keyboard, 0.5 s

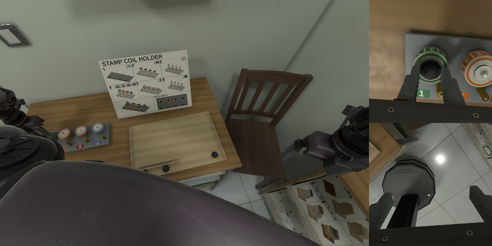R 345 432 134, 0 100 0, 93 0 -38, 110. L -671 658 341, 0 100 -1, 97 0 22, 29. Base. Head 22 58. Camera 725, 0 85 53, 100 0 0

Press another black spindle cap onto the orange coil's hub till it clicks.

L> d61 r35 s6
